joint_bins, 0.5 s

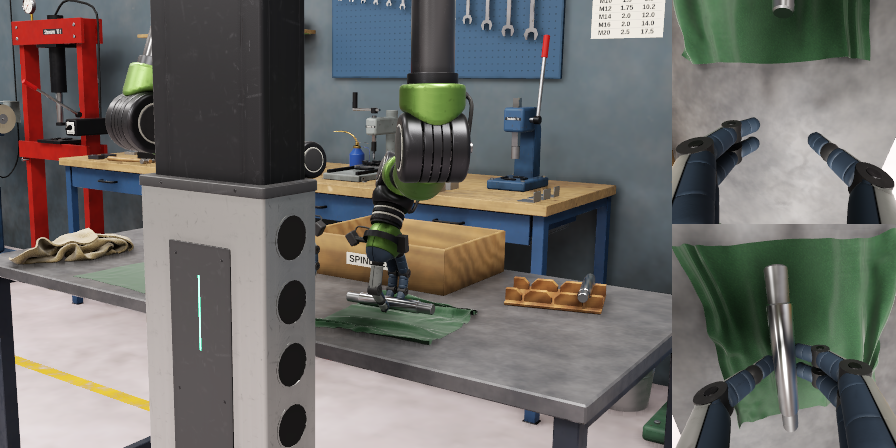R joints -40 -12 95 18 -108 38, 273 -33 46, 16 1 -99, 99 7 16, 17, tips 0 -17 144, 12 18 146, -12 18 146. L joints -14 -27 109 7 -108 15, 252 173 62, 22 0 -97, -97 0 -22, 52, tips 0 35 145, 12 -34 147, -12 -34 147. Torso joints 839. Base. Camera -1011 -862 458, 79 59 -17, 60 -80 0

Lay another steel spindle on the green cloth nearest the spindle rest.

132 137 111 133 125 121 6 128 128 128 128 128 128 128 128 128 128 128 128 128 128 128 105 128 128 128 128 128 128 128 128 128 128 128 128 128
